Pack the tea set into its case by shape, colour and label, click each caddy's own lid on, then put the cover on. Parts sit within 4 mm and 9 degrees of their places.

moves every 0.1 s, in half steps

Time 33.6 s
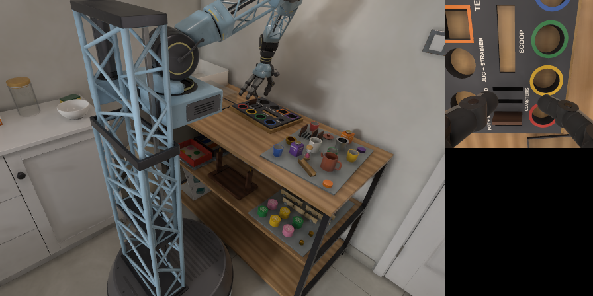C533 R564645611500600500417500444046t500463676i530624657m500532678r470624657e563503522

R549500368500510500500t500505500m500496500
R549500368499510502500t500504500
R551500370499510502500i500499501m500495499r500499501
R549500371499512502500t500501500i500501499m500500501r500501499
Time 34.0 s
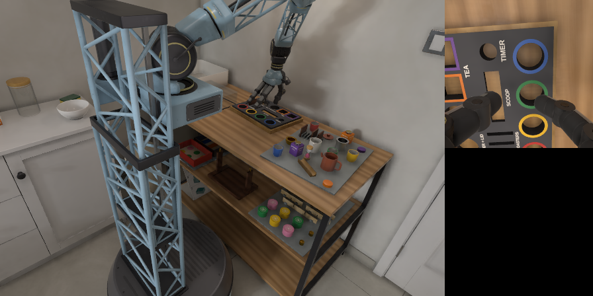C533 R574645586500600500413500450037t500468676i530623658m500528677r470623658e567494504

R551500370499512502500t500502500m500498500
R549500368497512500500t500501501m500502501
R549500368498510499500t500501500i500502498m500501500r500502498e505476407
R548500370500510500500e504480406
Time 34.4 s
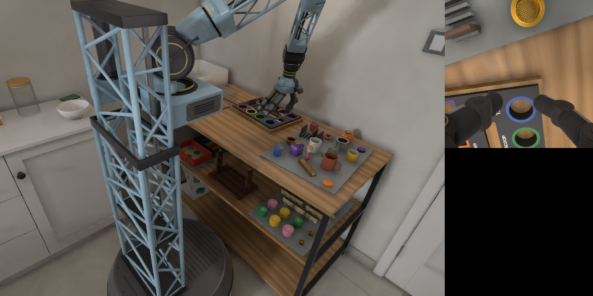C533 R584645560500600500410500457036t500469676i530623659m500528678r470623659e569488486

R551500367500510500500e501484403
R551500370499512502500
R549500371499510502500
R549498371500510500500r500503497
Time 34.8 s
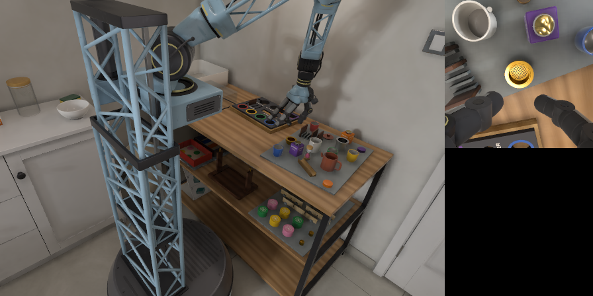C533 R595645534500600500407500464036t500469676i530623659m500529678r470623659e569485467

R548500370498510499500
R544506380498508499500
R540516395500506500500
R528530427500504500500
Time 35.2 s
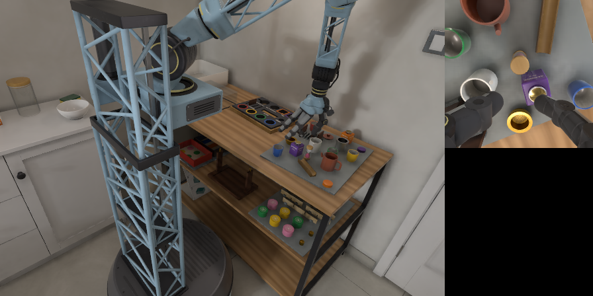C533 R604646510500600500405500469036t500469676i530623659m500529678r470622659e568485450

R515536460
R503526490
hold
R498500499i500503497
